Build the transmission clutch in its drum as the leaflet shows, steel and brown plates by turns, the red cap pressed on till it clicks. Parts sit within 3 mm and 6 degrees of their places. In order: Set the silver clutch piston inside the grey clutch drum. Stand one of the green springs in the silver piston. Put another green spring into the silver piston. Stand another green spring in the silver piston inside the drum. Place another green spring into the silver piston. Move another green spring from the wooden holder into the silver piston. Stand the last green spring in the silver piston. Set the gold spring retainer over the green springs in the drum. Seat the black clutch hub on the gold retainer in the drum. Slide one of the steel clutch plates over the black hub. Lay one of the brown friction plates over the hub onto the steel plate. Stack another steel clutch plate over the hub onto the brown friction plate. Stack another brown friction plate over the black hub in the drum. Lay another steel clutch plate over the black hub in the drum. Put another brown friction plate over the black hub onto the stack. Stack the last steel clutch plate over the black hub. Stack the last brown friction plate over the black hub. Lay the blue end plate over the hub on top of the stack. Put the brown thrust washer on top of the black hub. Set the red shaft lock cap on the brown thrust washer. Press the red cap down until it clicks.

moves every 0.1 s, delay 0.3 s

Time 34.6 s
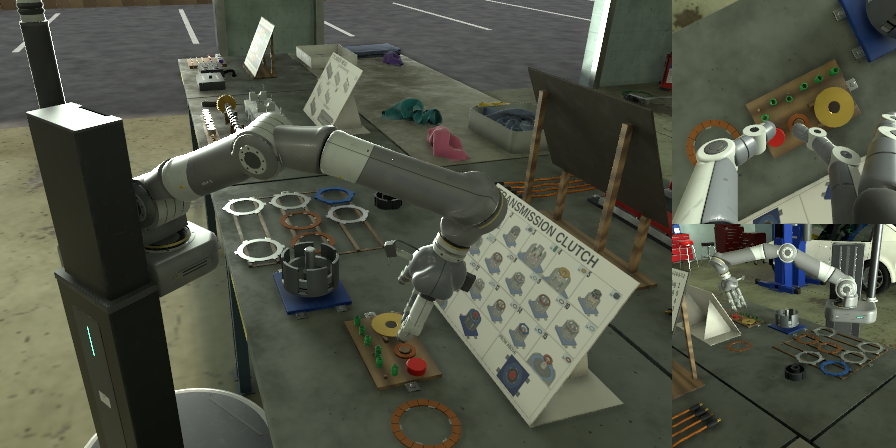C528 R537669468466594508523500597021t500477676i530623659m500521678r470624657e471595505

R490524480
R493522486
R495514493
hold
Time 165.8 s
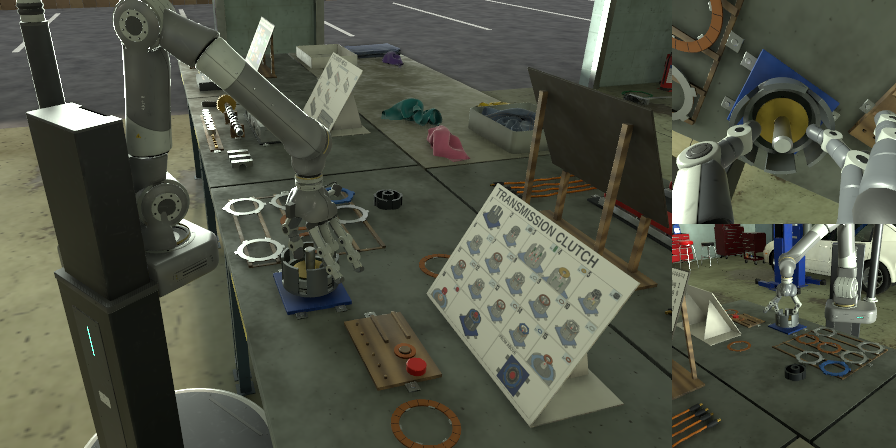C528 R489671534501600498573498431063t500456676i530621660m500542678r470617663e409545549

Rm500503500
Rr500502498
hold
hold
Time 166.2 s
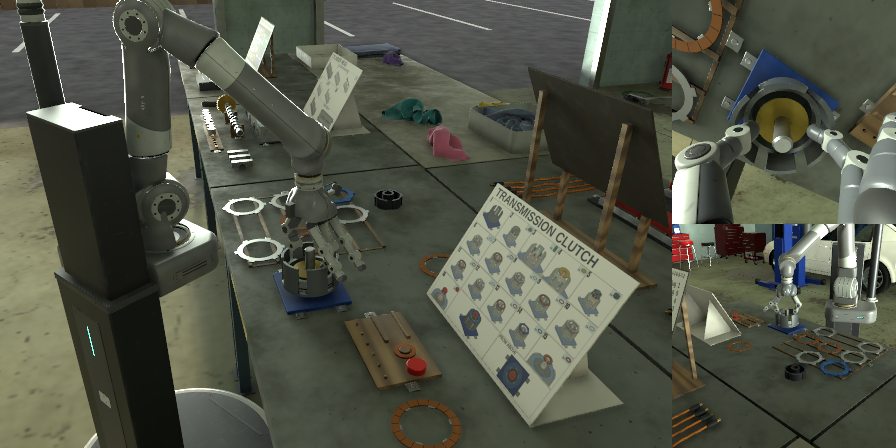C528 R489671534501600498573498431064t500455676i530625657m500542678r470623659e409545549

R500488500t500492500m500512500
R501475501t500484501m500523500
R501469503t500485500m500516500
R503470507m500506500
R507475517500499500500m500499500
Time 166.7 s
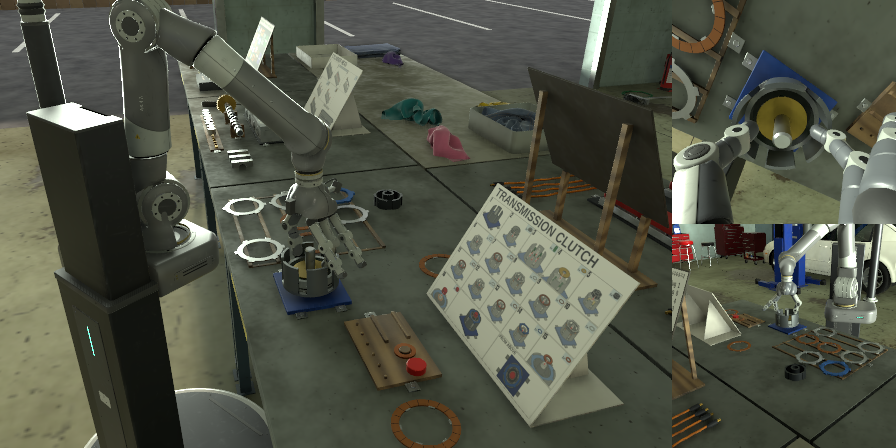C528 R489668535501600498573498431076t500451676i530625657m500550678r470623659e407545548

R511482528500498501500
R517494539500497501500
R520504546500496501500m500499500
R520508549501496500500
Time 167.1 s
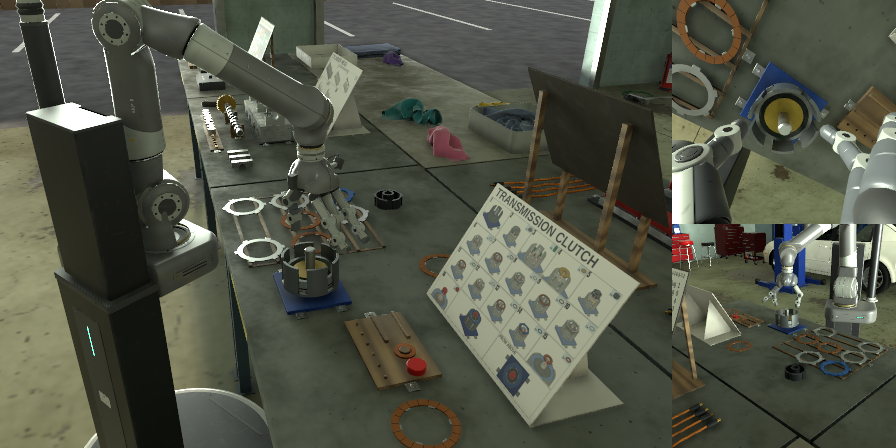C528 R492655540502600498573498432099t500439676i530625657m500561678r470623658e401545544

R520509549501497500500
R520509548501497500500
R521509548501497499500
R521509549501497499500
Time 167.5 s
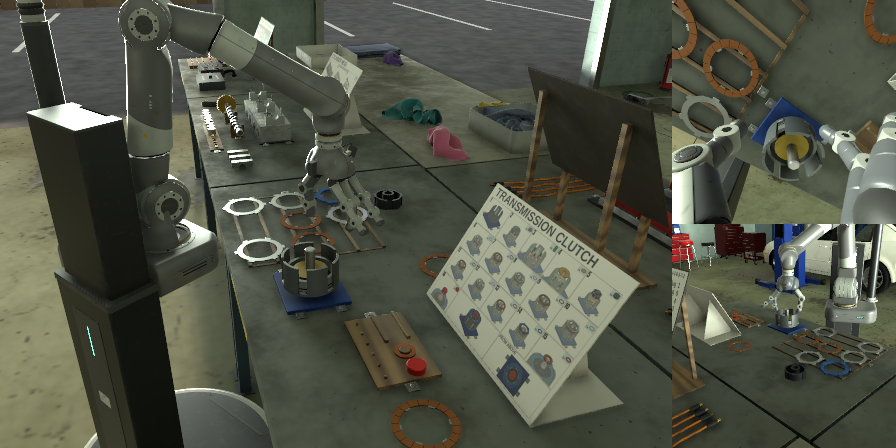C528 R501657560500600498577499436098t500439676i530625657m500560678r470623658e410545552

R521509548501497499500
R521509549501497499500
R521508548501497499500
R521508548501496500500
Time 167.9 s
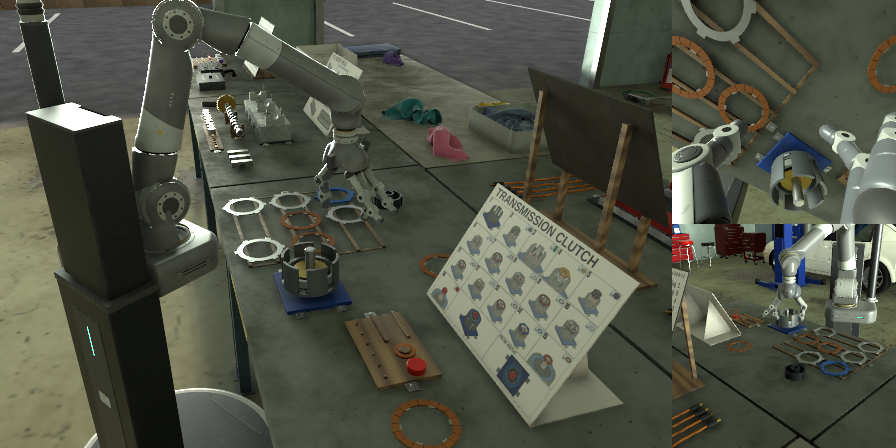C528 R510661581500600498580499440098t500439676i530625657m500560678r470623658e422548564

R520509549501496500500
R521509548501497499500
R520509548501497499500
R521509548501497499500
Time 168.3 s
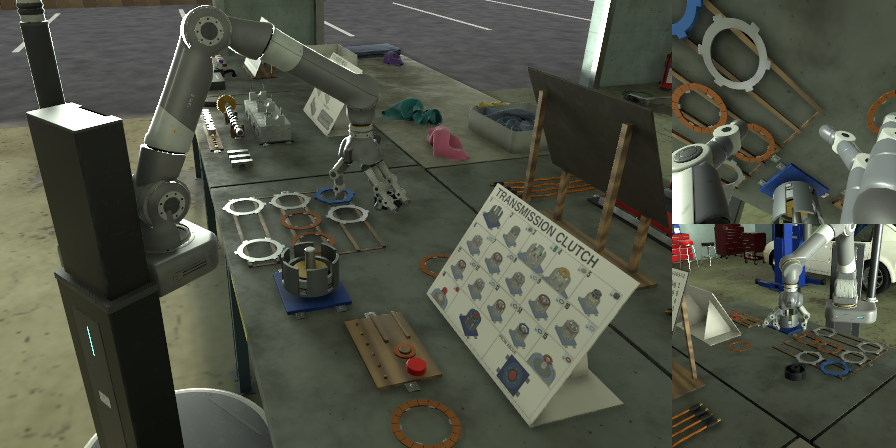C528 R520664603499600499583500444098t500439676i530625657m500560678r470623658e432554577

R521509548501497499500
R521508548501497499500
R521508548501497500500
R521509548501497500500
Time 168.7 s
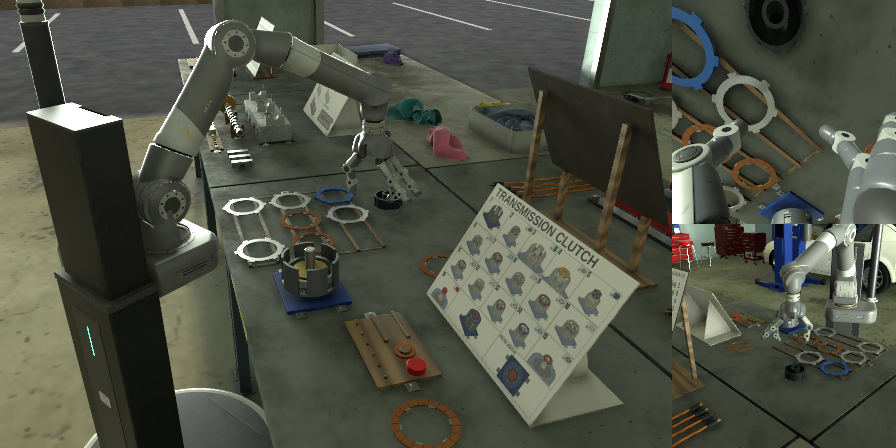C528 R530668625500600499585500448098t500439676i530625657m500560678r470623658e443563590

R521510546501497499500
R516510536501497499500
R511511524
R507507511
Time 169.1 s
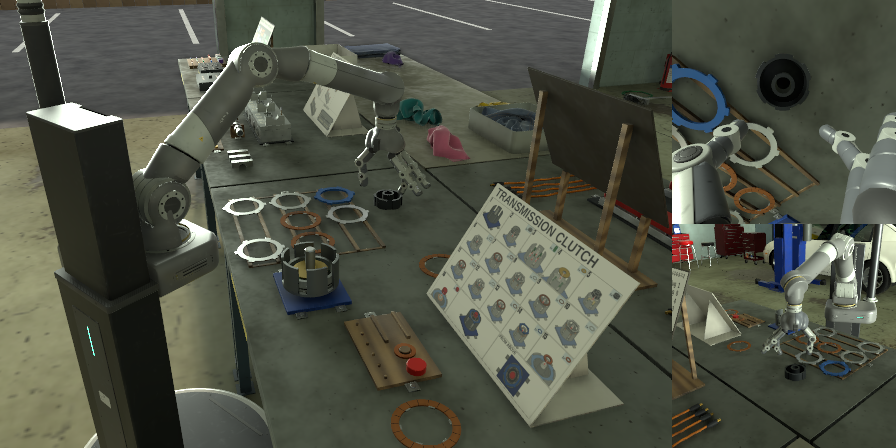C528 R539672646499600499588500452098t500439676i530625657m500560678r470623658e453577601

hold
hold
hold
hold
